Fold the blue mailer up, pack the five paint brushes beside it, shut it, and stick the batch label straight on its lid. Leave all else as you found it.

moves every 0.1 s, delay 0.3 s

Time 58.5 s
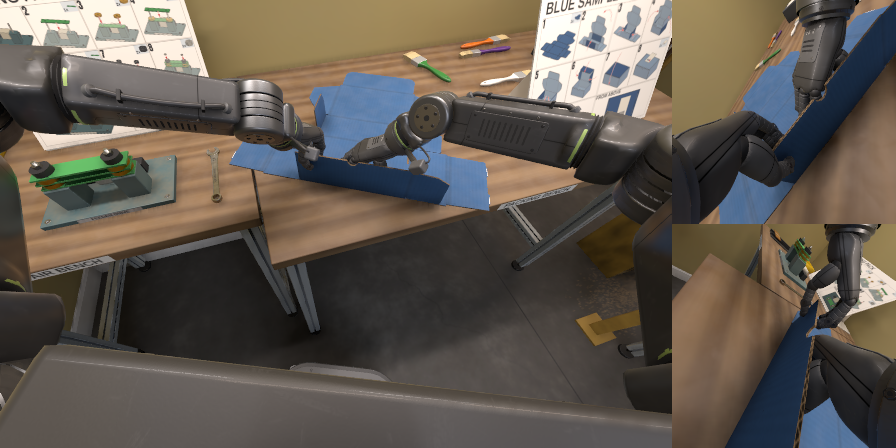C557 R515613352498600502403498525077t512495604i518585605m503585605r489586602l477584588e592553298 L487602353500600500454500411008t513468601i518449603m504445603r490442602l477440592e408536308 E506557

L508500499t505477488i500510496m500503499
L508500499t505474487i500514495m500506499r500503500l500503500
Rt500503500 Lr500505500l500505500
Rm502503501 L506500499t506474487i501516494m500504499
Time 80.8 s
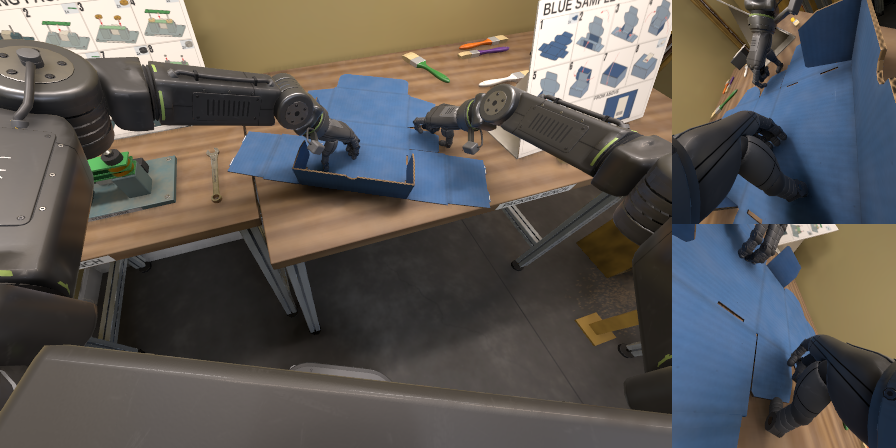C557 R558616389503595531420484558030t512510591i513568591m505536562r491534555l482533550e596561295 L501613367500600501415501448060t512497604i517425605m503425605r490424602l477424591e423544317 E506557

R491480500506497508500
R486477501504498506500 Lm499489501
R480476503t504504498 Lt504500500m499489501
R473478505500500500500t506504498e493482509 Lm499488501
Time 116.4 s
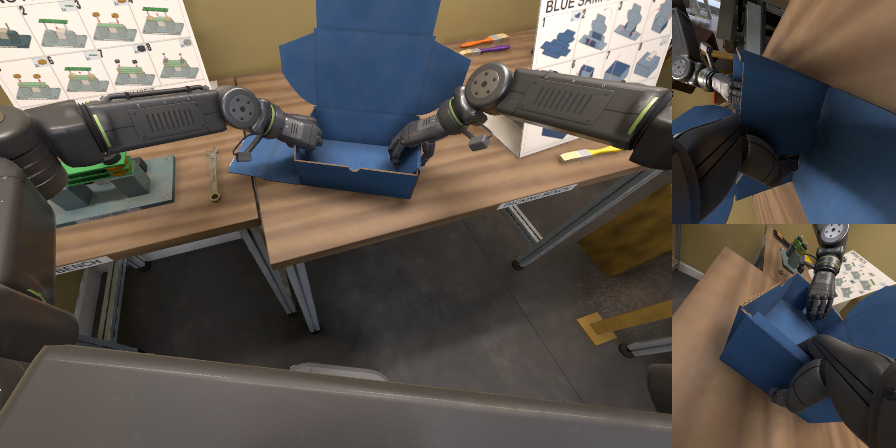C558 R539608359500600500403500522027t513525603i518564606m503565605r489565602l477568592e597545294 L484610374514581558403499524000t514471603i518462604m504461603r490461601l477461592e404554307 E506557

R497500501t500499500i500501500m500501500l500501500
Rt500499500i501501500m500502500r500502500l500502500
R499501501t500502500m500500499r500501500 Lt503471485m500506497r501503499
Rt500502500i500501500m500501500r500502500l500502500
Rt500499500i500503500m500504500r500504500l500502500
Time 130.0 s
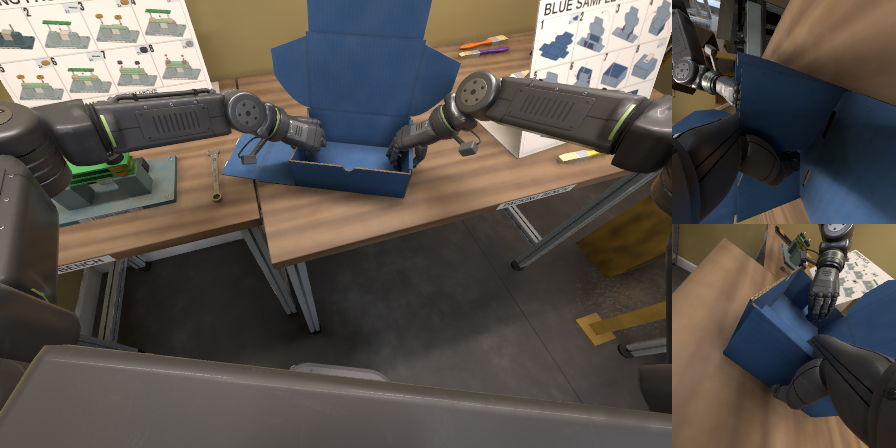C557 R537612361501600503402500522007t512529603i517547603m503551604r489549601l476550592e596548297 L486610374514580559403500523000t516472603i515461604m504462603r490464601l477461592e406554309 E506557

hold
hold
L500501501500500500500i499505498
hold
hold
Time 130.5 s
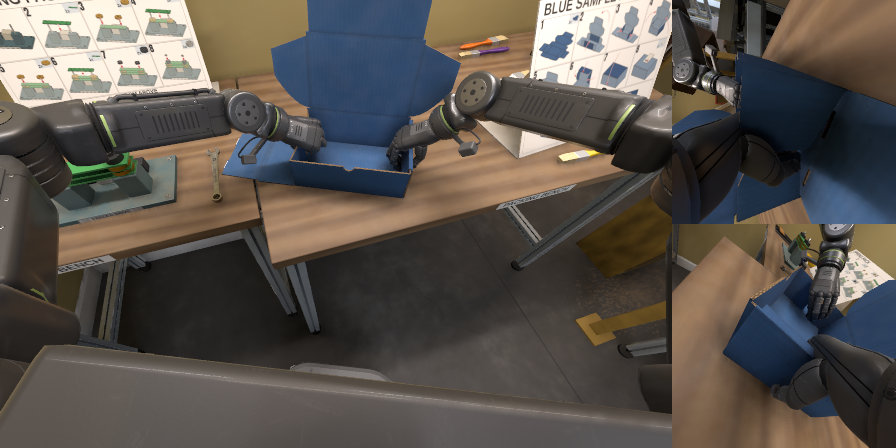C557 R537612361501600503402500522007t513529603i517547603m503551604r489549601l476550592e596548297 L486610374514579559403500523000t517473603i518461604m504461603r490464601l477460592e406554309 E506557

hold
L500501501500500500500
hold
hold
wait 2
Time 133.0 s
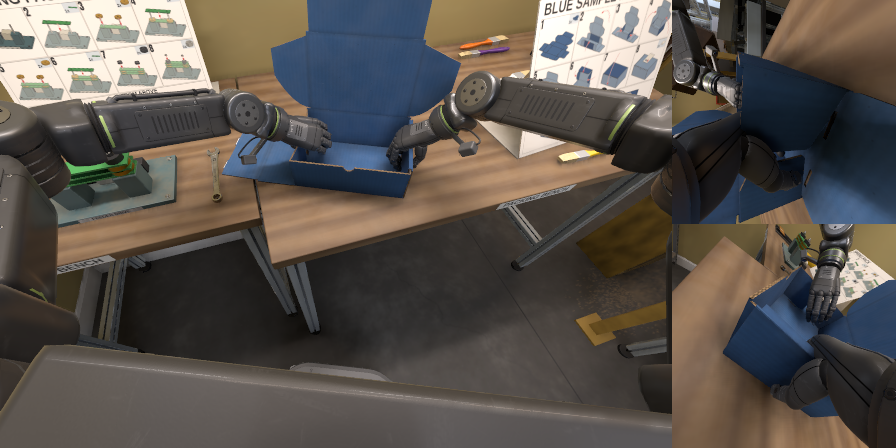C557 R537612361501600503402500522007t513529603i517547603m503551604r489549601l476550592e596548297 L486610374514579560403500523030t511486604i518444605m504443605r490443602l477441592e406554308 E506557

L499491497t501510500i500492500m500492500
L499484493t501503500
L498477489t500497501
L497469487496496501500t500494501
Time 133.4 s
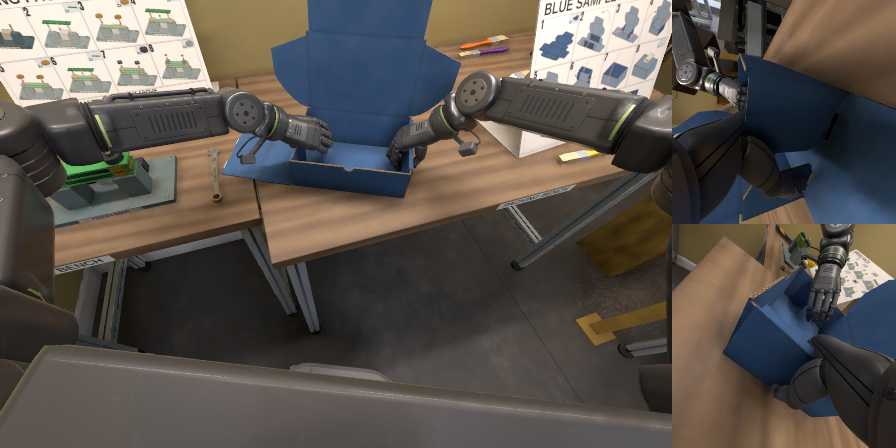C557 R537612361501600503402500522007t513529603i517547603m503551604r489549601l476550592e596548297 L486608373514579560403500523046t512495604i518437605m504436605r490436602l477434592e405553308 E506557

L496463487492489504500t500494500e495462494
L491462492487482505500t500495500e500459496
L482466498484477505500t500496500e499464494
L465479508485478500500e490482489
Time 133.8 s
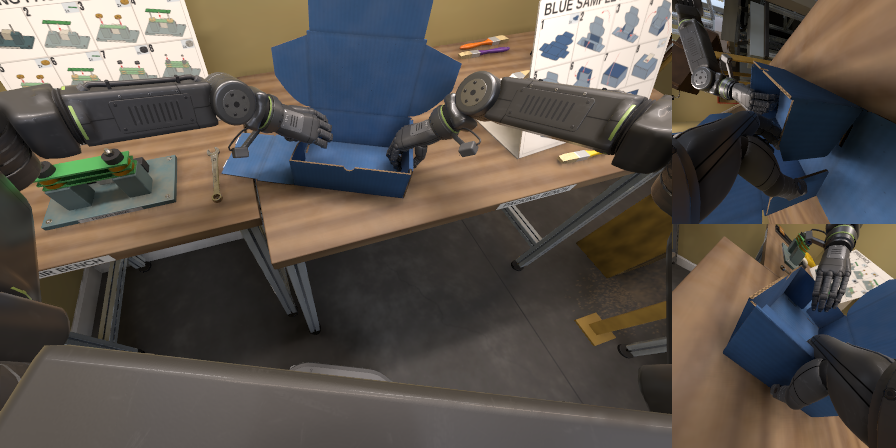C557 R537612361501600503402500522007t513529603i517547603m503551604r489549601l476550592e596548297 L485598369511581558402499519048t512493605i518433605m504432605r490432602l477430592e402545306 E506557

L447494518487482495500
L434505526489485491500t500499500
L428510530490486489500
L427512530491487489500
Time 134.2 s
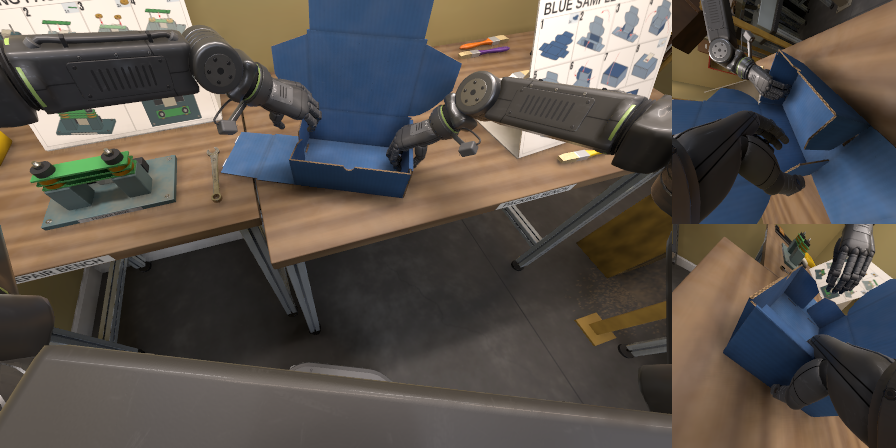C557 R537612361501600503402500522007t513529603i517547603m503551604r489549601l476550592e595548297 L474589369497590544400499494045t513490604i518433605m504432605r490432602l477430592e398537302 E506557

L427513530492487490500e488520490
L444511522494490492500e493513494
L468506513e497505497
hold
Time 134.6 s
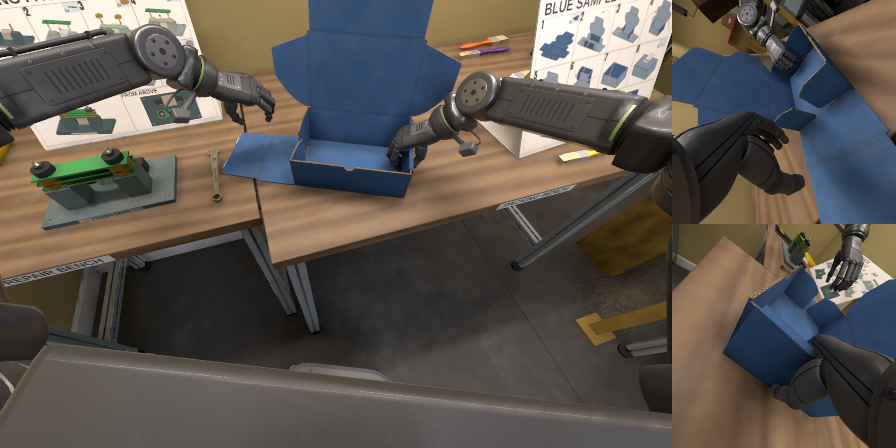C557 R537612361501600503402500522007t513529603i517547603m503551604r489549601l476550592e596548297 L453592378502594534402509480044t513489604i518433605m504432605r490432602l477430592e393544298 E506557

hold
hold
hold
hold
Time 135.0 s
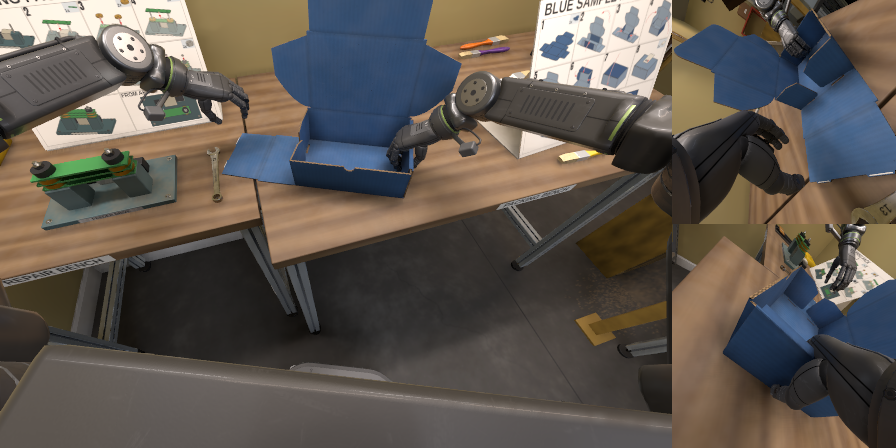C557 R537612361501600503402500522008t513529603i517547603m503551604r489549601l476550592e596548297 L441594382505595531405514473044t513489604i518433605m504432605r490432602l477430592e391547296 E506557

L501501502
L501502503
L501502503499500500500
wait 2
L501501501
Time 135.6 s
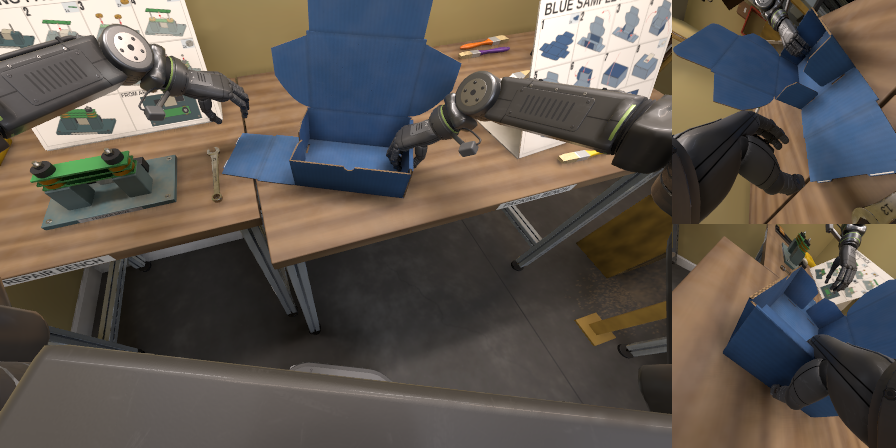C557 R537612361501600503402500522008t513529603i517547603m503551604r489549601l476550592e596548297 L441595382505595531405514473044t513489604i518433605m504432605r490432602l477430592e391547297 E506557

hold
Rt501511497
R500514498t500505499l501500500
R500512498t500499500i500501500l500501500
R501510498m500501500r500501500
R501508498t500499499i500502500m500502500r500502500l500503500
R501505498t500499499i500503500m500503500r500503500l501503500
R501503498t500501500i500501500m500501500r500501500l501501500
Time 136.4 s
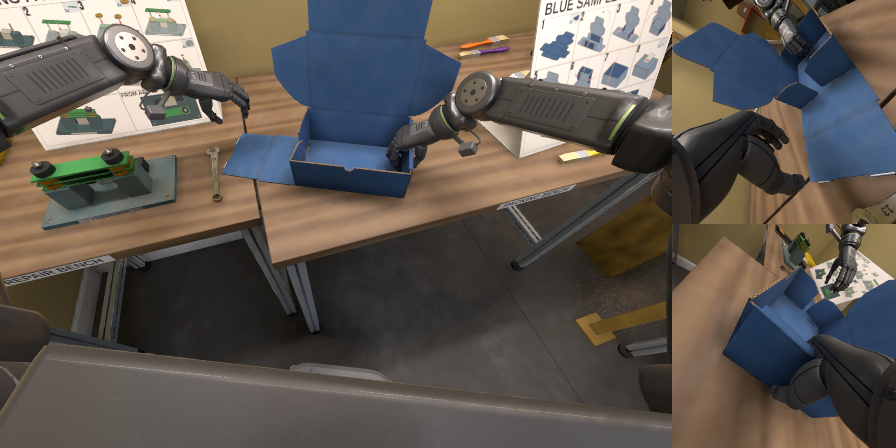C557 R537612361501600503402500522009t512527604i517547603m503551604r489549601l475550592e596548296 L442595382505595530405514473044t513489604i518433605m504432605r490432602l477430592e392547297 E506557

R500503498t500495500i500506501m500505500r500508500l501507500
R498503499t501494501i500508502m500505501l501508500
R496504499t501494501i500508502m500505501r500507501l501508500
R496505499t500497501i500505501m500503501l502505500
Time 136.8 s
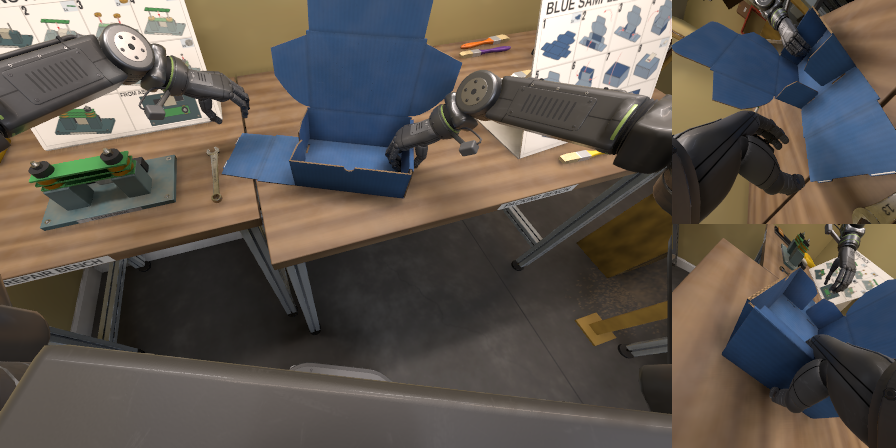C558 R537611360501600502402500522014t512525603i517550603m503553604r489552601l475553592e596547296 L441595382505595530405513473044t513489604i518433605m504432605r490432602l477430592e392547296 E506557

R497507499i500503500l501502500
R499510499
R500513498
R500516498
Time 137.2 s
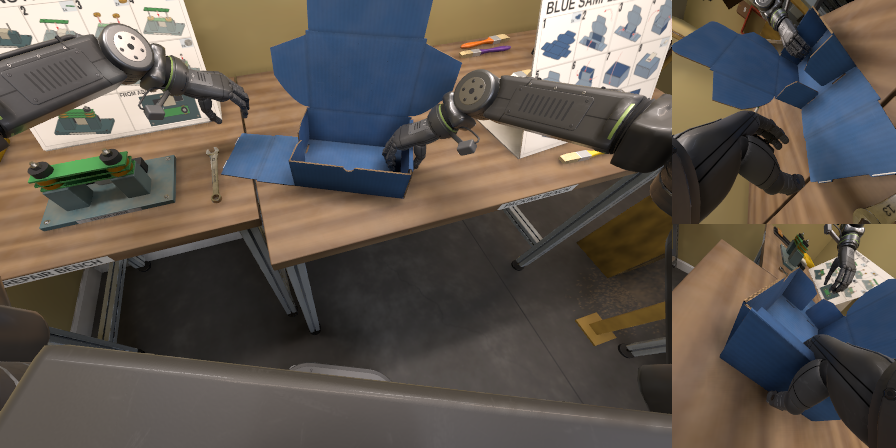C558 R536612360500600501402500522026t513519604i517558605m503558605r489559602l476561592e595548296 L441595381505595530405513473044t513489604i518433605m504432605r490432602l477430592e391547295 E506557

R500517498
hold
hold
R502512498t500502499m500499500r500498500l501500500
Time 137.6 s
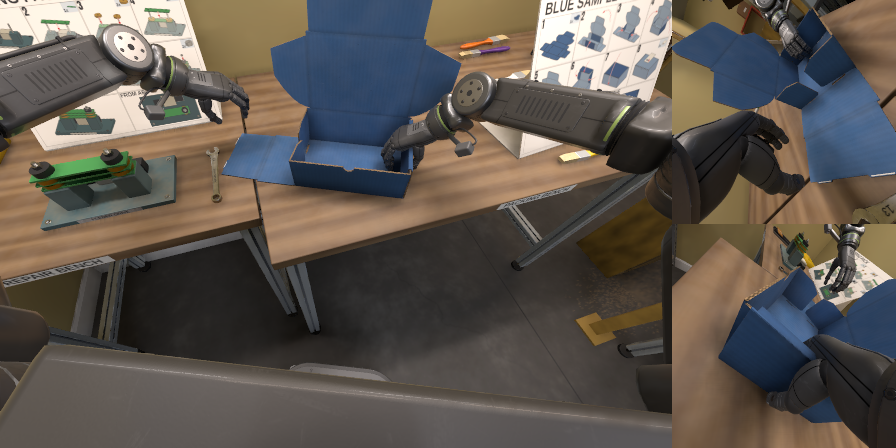C557 R535612361500600503402499522028t512519605i517559605m503559605r489560602l476561592e595548297 L441595382505595530405514473044t513489604i518433605m504432605r490432602l477430592e391547296 E506557

R503508497t500502500i500496500m500495500r500494500l501496500
R504504497t500501500
R505500497i500496500m500495500r500494500l501495500
R505496497i500496500m500495500r500494500l501495500
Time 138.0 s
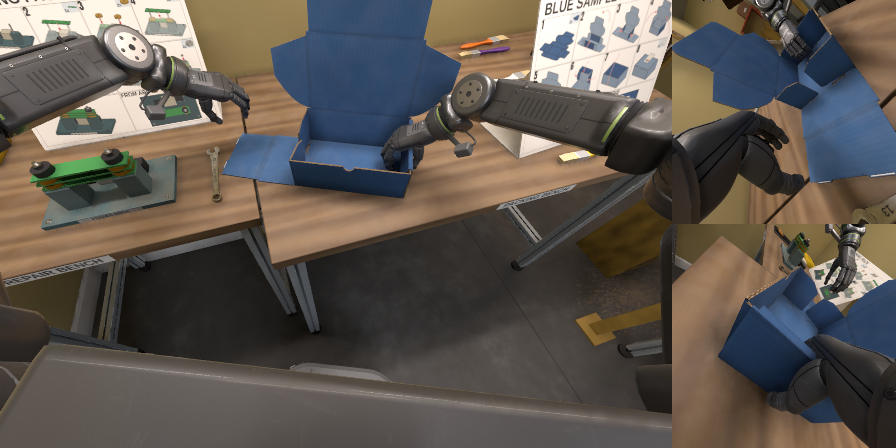C557 R536612361500600503402500522026t513519604i517559605m503558605r489558602l476561592e595549297 L442595382505595530405514473044t513489604i518433605m504432605r490432602l477430592e392547296 E506557

R506493498i500496500m500495500r500494500l501494500e500496500
R511493499i500496500m500495500r500494500l501494500e502495498
R517495500i500495500m500495500r500494500l500494500
R521498500i500495500m500495500r500498500l500494500
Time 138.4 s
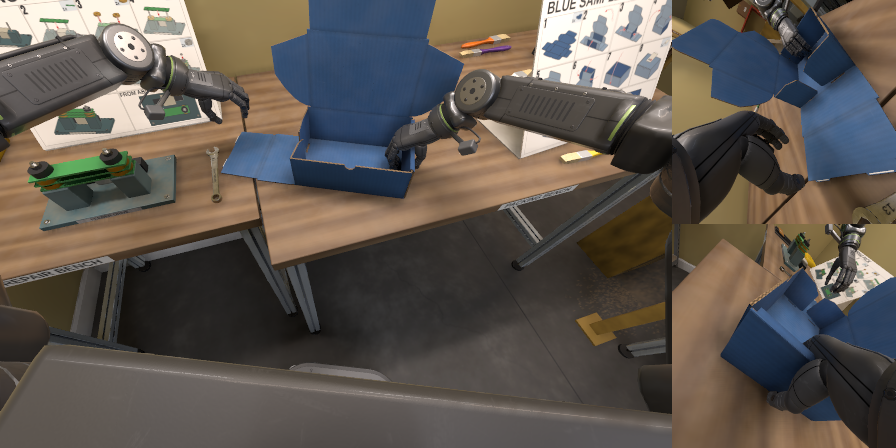C558 R537611360501600501402501522021t513520605i517554605m503552605r489551603l476555592e596548295 L441595381505595530405513473044t513489604i518433605m504432605r490432602l477430592e391547295 E506557

R523499501i500495500m500495500r500500499l500494500
R523500501i500495500m500495500
R523500501i500495500
R523500501t500504500m500499500
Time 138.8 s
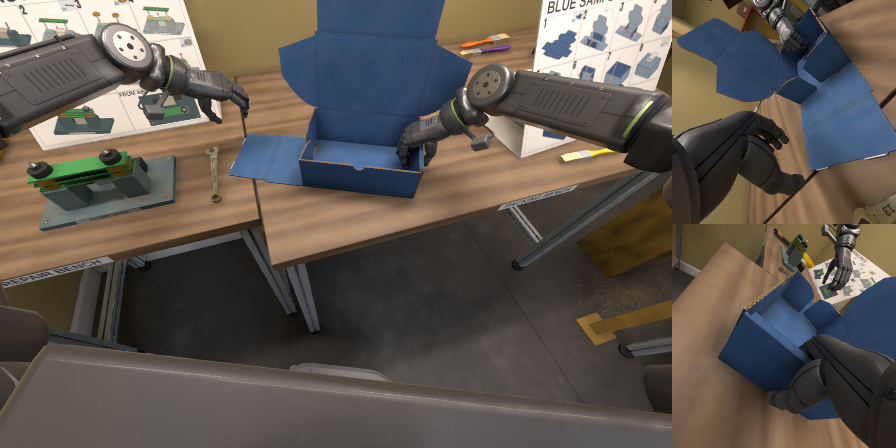C558 R543610360500600500402500522014t513520605i517548605m503545605r489547603l477547592e598547293 L441595381505595530405513473044t513489604i518433605m504432605r490432602l477430592e391547295 E506557

R523500501t501509499i500498499m500499499l500499499
R522500501t501515497i500496498m501497498r501499500l500498499
R521500501t501516495i500495497m501495497
R515500500
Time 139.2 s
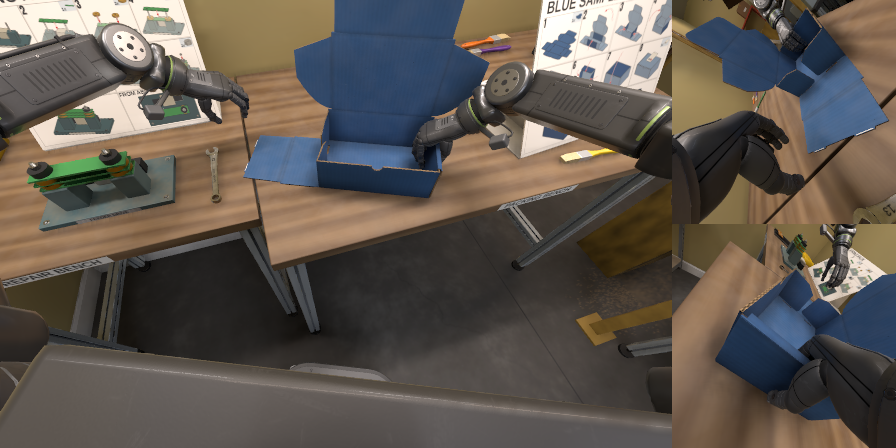C558 R550610361500600500402500522009t513521605i517543605m503543606r489547602l477545592e600548292 L441595381505595530405513473044t513489604i518433605m504432605r490432602l477430592e391547295 E506557

R508499499t501515496i500493497m500493497r500499499l501498499
hold
hold
hold
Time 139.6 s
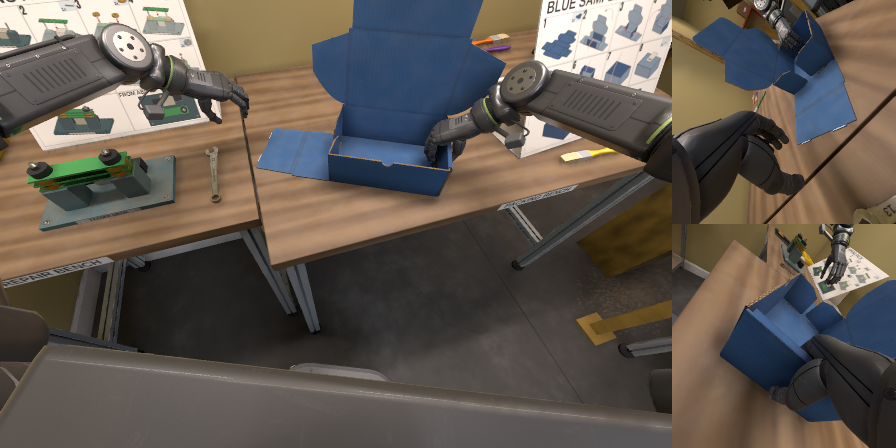C558 R556610361500600500402500522005t513526604i518543604m504543605r490546602l476544592e602549290 L441595381505595530405513473044t513489604i518433605m504432605r490432602l477430592e391547295 E506557

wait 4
R501499498
hold
hold
R500499499t500515495i498493497l501500500
hold
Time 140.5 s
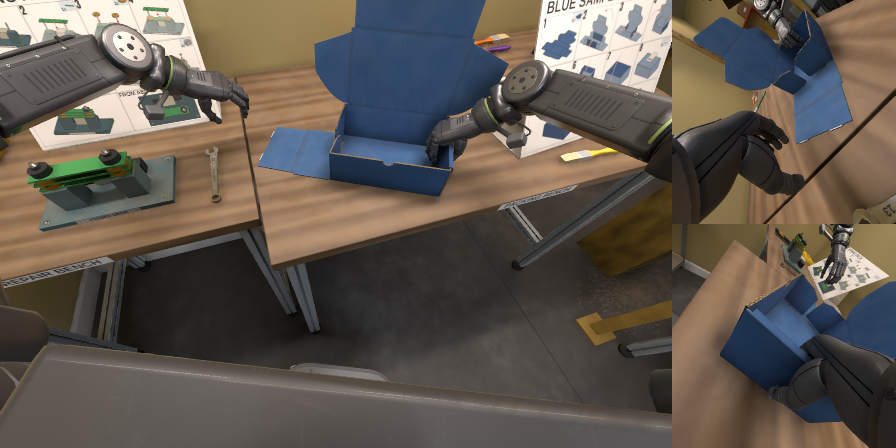C558 R557610361500600500402500522005t513525605i518542605m503543605r490546601l477543591e602549290 L441595381505595530405513473044t513489604i518433605m504432605r490432602l477430592e391547295 E506557

hold
Rt500507498i500496498m500496498
R500499498t501500500i501500500m500499500
Rt500499500i501501500m500501500r500501500l499501500e499498502
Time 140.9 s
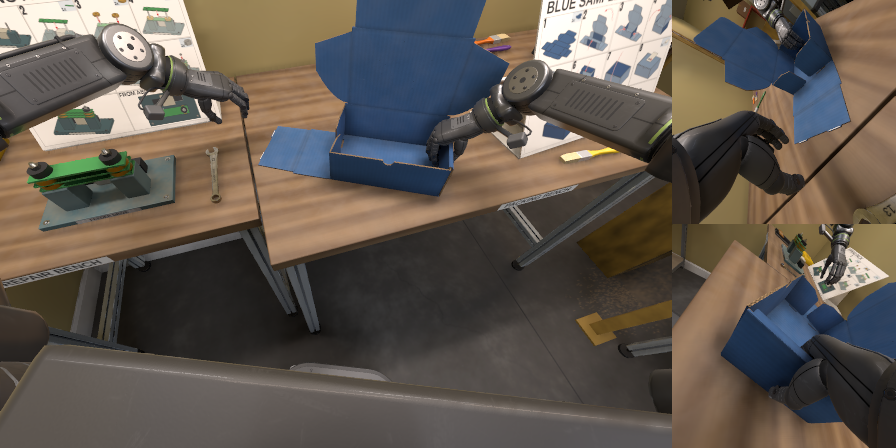C558 R557610361500600500402500522005t513526604i517543605m503543606r490546601l478544591e602549290 L441595381505595530405513473044t513489604i518433605m504432605r490432602l477430592e391547295 E506557

R501499498t500499500i501502500m500502500r500502500l499502500
Rt500498500i501502500m500503500r500503500l499503500
Rt500498500i500503500m500503500r500504500l500503500
Rt500493499i500511500m500511499r500509501l500512500
Rt500494500i500512501m501511499r500510501
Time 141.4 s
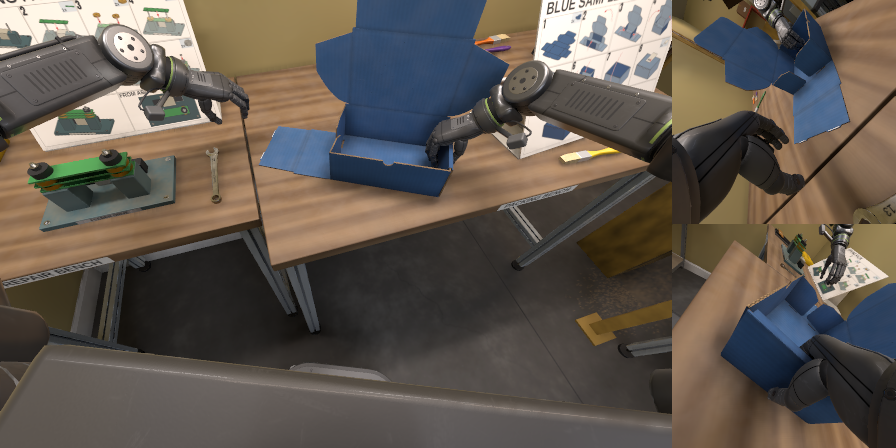C558 R557610361500600500402500522009t513523605i518545605m503545606r490547601l477545591e602549290 L441595381505595530405513473044t513489604i518433605m504432605r490432602l477430592e391547295 E506557

Rt500497500i500510501m501511500l500509501
Rt500502500l500507500
Ri499502500r500502500
hold
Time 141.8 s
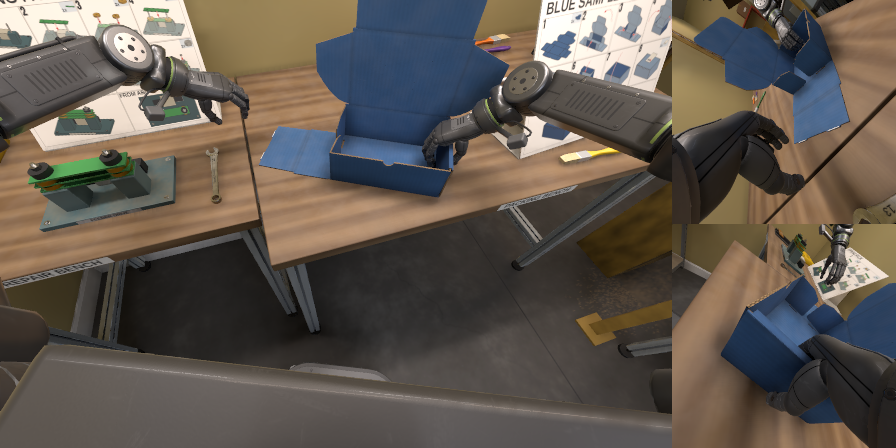C558 R557610361500600500402500522027t513517605i518556605m503556605r490557602l477556592e602549290 L441595381505595530405513473044t513489604i518433605m504432605r490432602l477430592e391547295 E506557

Rl500501500
hold
R500499498
hold
R501495498t500495500i500506500m500505500r500505500l500505500
R501489498t500491500i500509500m500509500r500509500l501507500
R501475498
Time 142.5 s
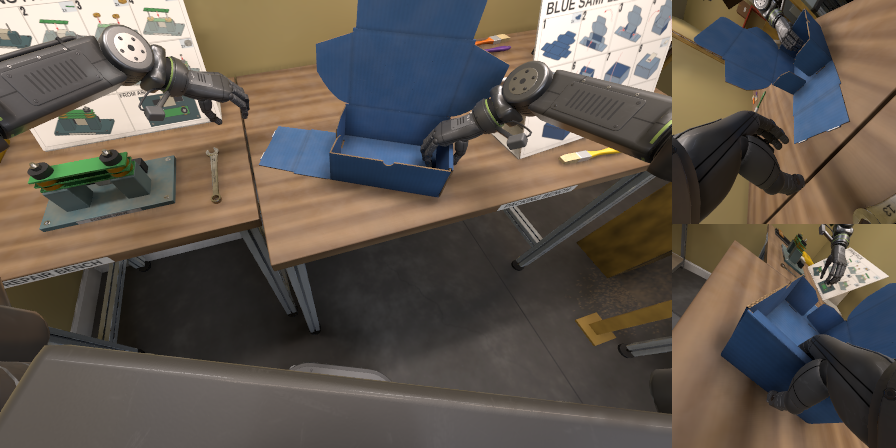C558 R557610361500600500402500522026t513520604i517558605m504559606r490559602l477561592e602549290 L441595381505595530405513473044t513489604i518433605m504432605r490432602l477430592e391547295 E506557

R501459498l500505500e501480498
R498450498500502500500i500502500
R493450499500505500500t500493500i500507500m500506500r500506500l499508500
R484461500500514500500t500492500i500509500m500508500r500508500l500507499
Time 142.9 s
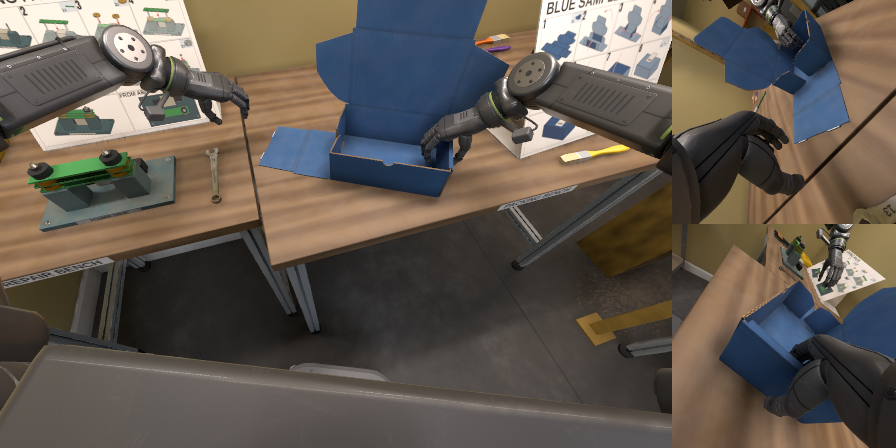C558 R557603361500600500402500522043t513512604i517567605m504567606r490568602l477568592e603545289 L441595381505595530405513473044t513489604i518433605m504432605r490432602l477430592e391547295 E506557

R475477502500524500500i500507500e498477497
R468491503500533500500l500502499e495474498
R466499503500537501500e490470500
R468509502501534501500
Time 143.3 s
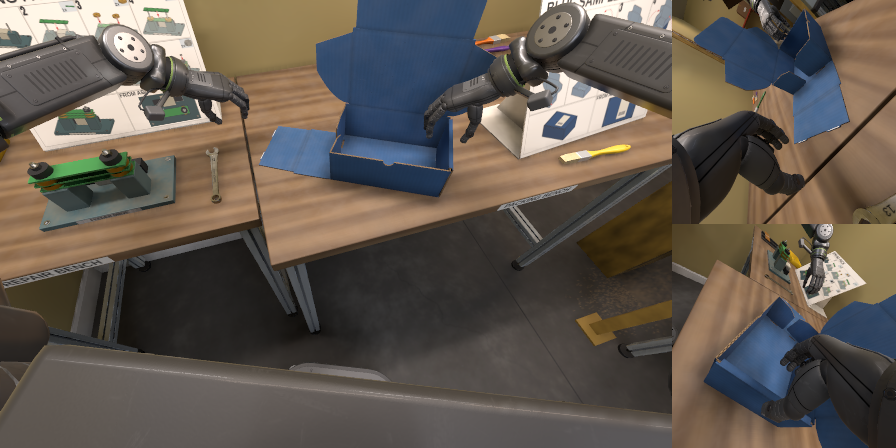C558 R552589361501600500407501536057t513505604i517575606m504575606r490575602l477575592e604537287 L441595381505595530405513473044t513489604i518433605m504432605r490432602l477430592e391547295 E506557

R474522501501525501500
R482538500501515501500e487505513
R491552499
R497554499500503500500
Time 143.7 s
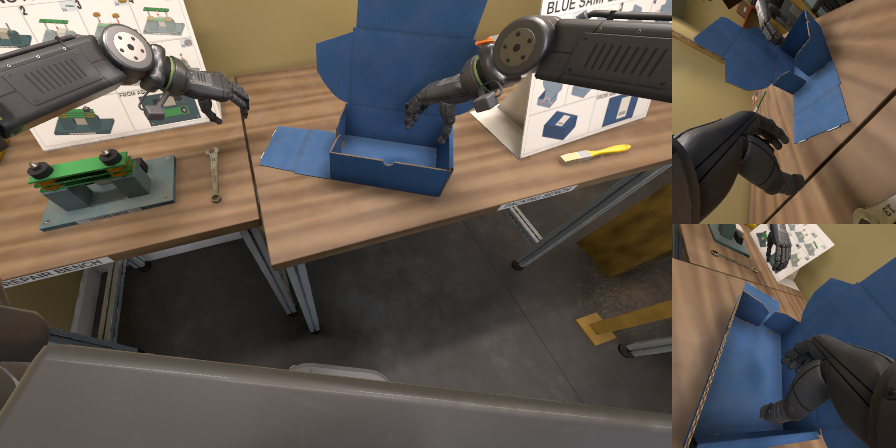C558 R542591363501600500428501569059t513503604i517575606m504576606r490576602l477574592e600527288 L441595381505595530405513473044t513489604i518433605m504432605r490432602l477430592e391547295 E506557

R500546498
R500533498
R500525498e500522504
R500517498
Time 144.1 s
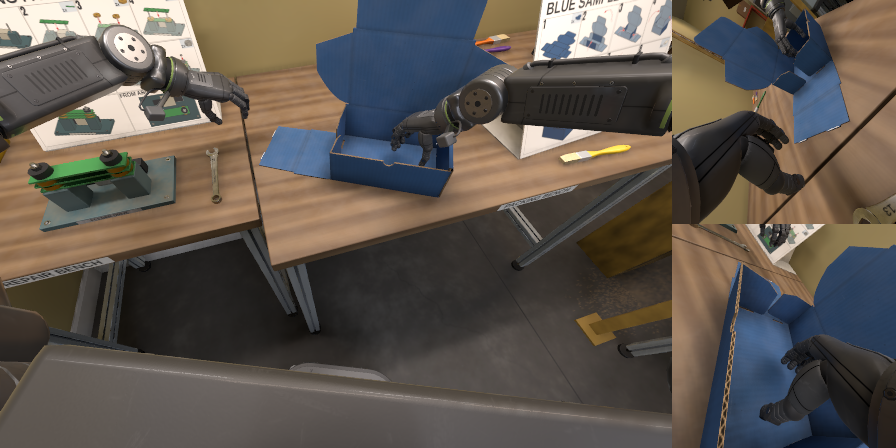C558 R539609363500600500432501574059t513503604i517575606m504576606r490576602l477574592e597534292 L441595381505595530405513473044t513489604i518433605m504432605r490432602l477430592e391547295 E506557

R501512498
hold
Ri501500500
Rt500499501m500502501
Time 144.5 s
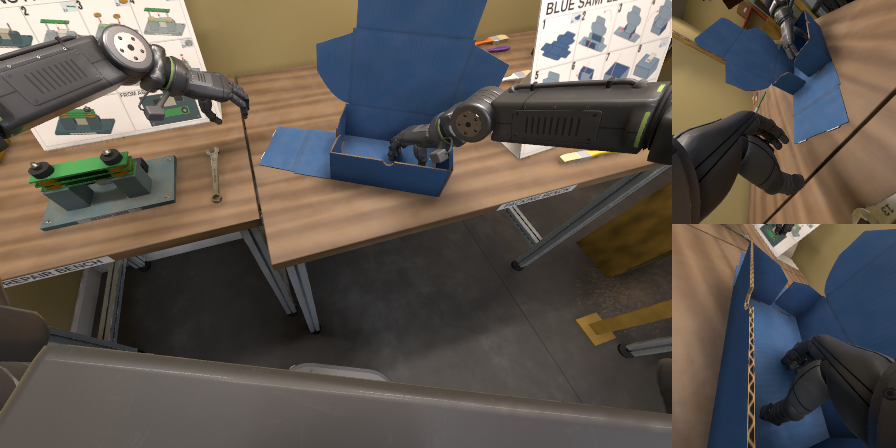C557 R539613364500600501433499574059t513504604i517575605m503575605r490576602l477574592e597538294 L441595381505595530405514473044t513489604i518433605m504432605r490432602l477430592e391547296 E506557

hold
Ri501501500
Rm500503501 Lt500502500i499496501m500504499r500501500
Rm500504501 Lt500509501i498489501m500515491r500511497l501505500
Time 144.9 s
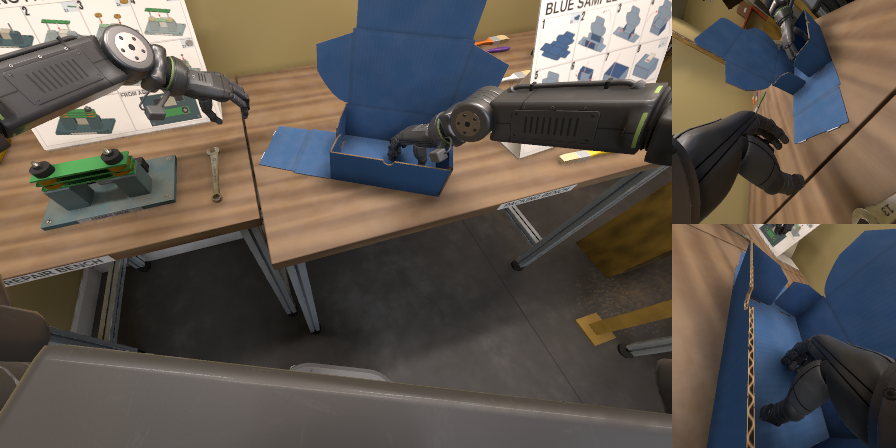C557 R539613364500600501433499574059t513503604i517575605m503574605r490576602l477574592e597539294 L442595382505595530405514473044t513489604i518433605m504432605r490432602l477430592e392547296 E506557

Lt500516500i496483500m501526476r500526483l503522494
Ri501502500 Lt500518499i496483498m501526464r502533463l506536478
Rt500499500i502502500m500505501 Lt500513498m502514469r502522459l504530464
Rt500499499 Lm501505484l503515467
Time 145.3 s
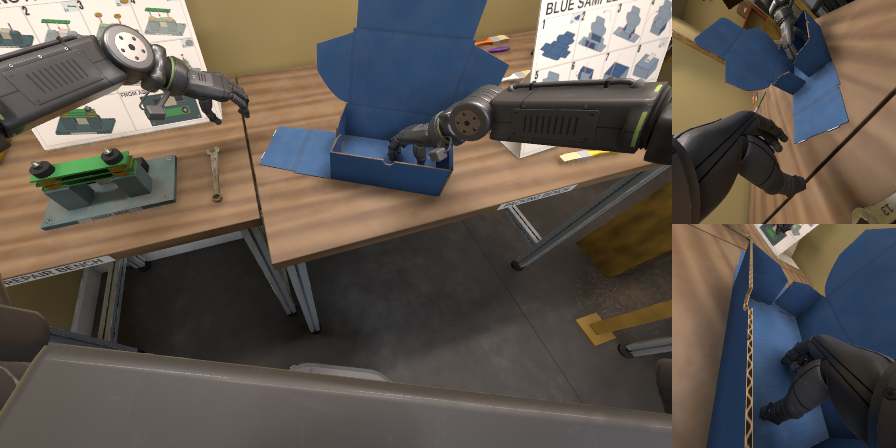C557 R539613364500600501433500574059t513503605i517575605m503574605r490576602l477575592e597539294 L442595382505595530405514473050t512497605i516422606m503448595r489445598l478438591e392547296 E506557

Lm500502494
R502512498m500505501 Lm500501496r500499497l500500494
Rm500506502 Lr500500498l500500498
Ll500500498
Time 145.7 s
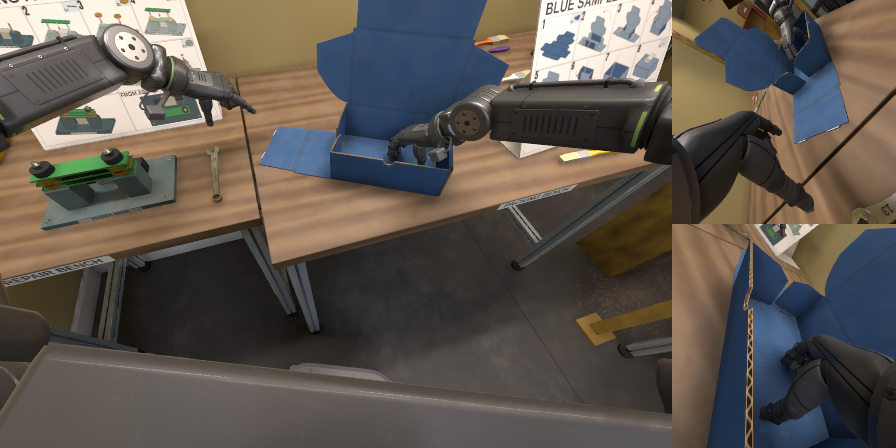C557 R539613364500600501433500574059t513503604i518576605m503574605r490576602l477575592e597539294 L442595382505595530405514473060t512510603i513412604m505463566r492467558l482468556e392547296 E506557

hold
Ri500501500
Rt500499501m500507502 Ll500500499
hold
Ll500499499
Ri499499500 Lt500493501i499508501
Rm500508501 Lt500489498i499513494
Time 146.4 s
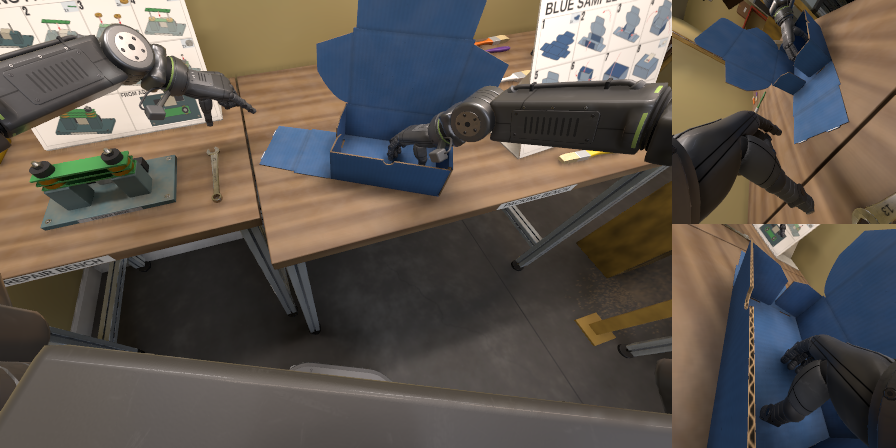C557 R539613364500600501433499574060t513503604i518576605m503574605r490576602l477576592e597539294 L442595382505595530405514473060t512510603i513411604m505463562r492467555l482468551e392547296 E506557

Lt500487493i500515489
Rm500509502 Lt500488488i500512487
Lt500490488i500503494
Lt500496493i500503496
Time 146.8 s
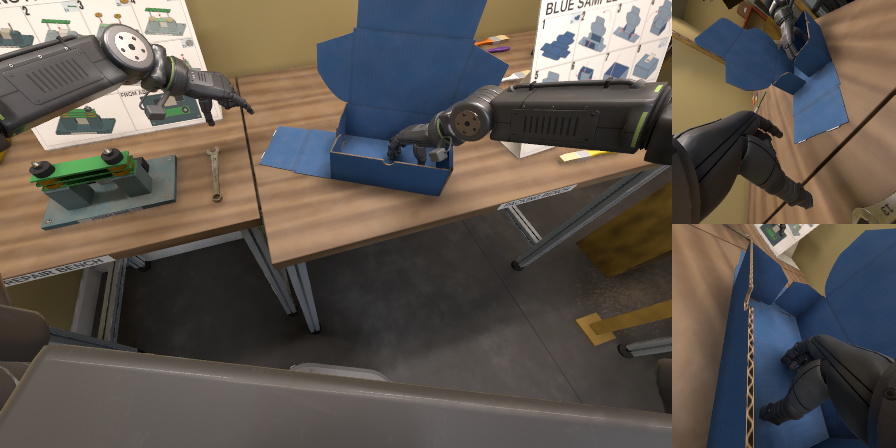C557 R539613364500600501433500574059t513503605i518576605m503574605r490576602l477576591e597539294 L442595382505595530405514473046t513502604i512423602m505463562r492467555l482467550e392547296 E506557

Rt499499500m500510502 Lt500498498i500500499
R502512498 Lt500498501i501504498m500500499r500500499l501500499
Lt500498499i500501500m501500500r500499500l501500500
Rm500510501 Lt500497499i500503499m500500499
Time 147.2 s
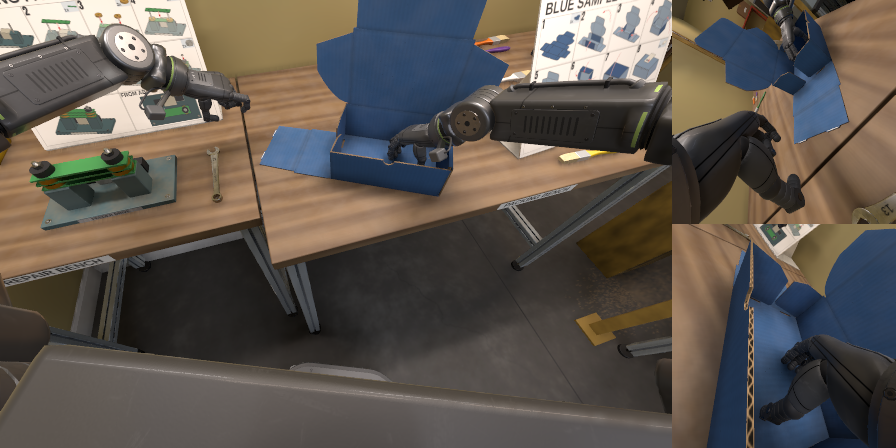C557 R539613364500600501433499574059t513503605i517576605m503574605r490576602l477576591e597539294 L442595382505595530405514473031t513491592i512430593m505463562r492467555l482467550e392547296 E506557

Lt500501499i500499500m500500501r500500501
Rm500511501 Lt500500499
Rt499498500
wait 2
Rm500511501
Rt500497499 L508502502
Rm500512501 L531509506
L551518510500501500500
L557527511
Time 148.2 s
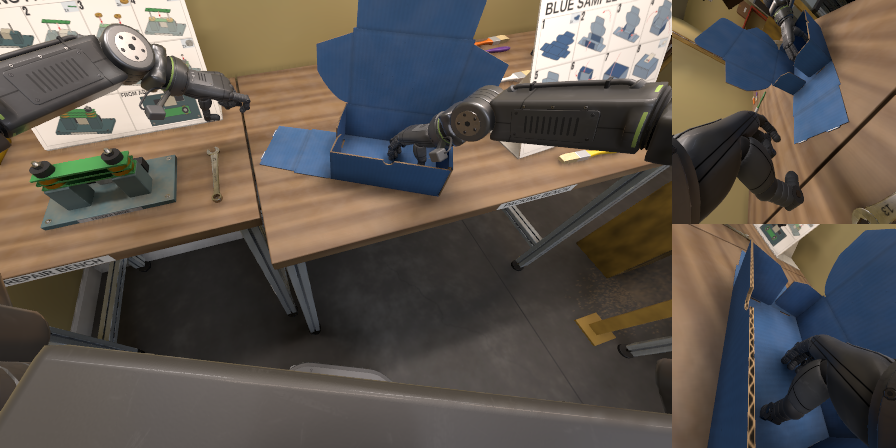C557 R539613364500600501433499574059t513504605i517576605m503575605r490576602l477576591e597539294 L442595382505595530405514473028t513489590i513432591m505463563r492466556l483467550e392547297 E506557

L547535509500501500500e528511524
L528542506
L512543503
Rt499497501m499512501 L503536501
